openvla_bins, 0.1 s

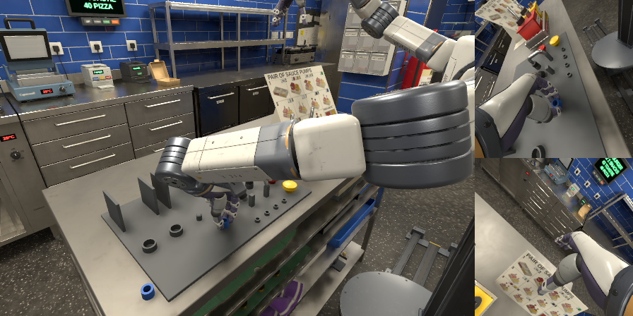R 188 -490 917, 0 89 45, -83 -25 50, 96, tips 15 -12 123, 21 106 124, 4 106 125, -13 107 122, -28 104 102. L -31 145 592, 0 89 45, -50 39 -77, 14, tips 15 -31 125, 24 -61 125, 7 -61 126, -9 -40 63, -21 -39 57. Base. Camera 421, 0 -89 -45

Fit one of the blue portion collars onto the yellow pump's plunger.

128 128 128 128 128 128 255 128 128 128 128 128 128 128 128 128 128 128 128 128 128 128 128 128 128 128 128 128 0 128 128 128 128 128 128 128 128 128 128 128 126 128 128 127 128 128 128
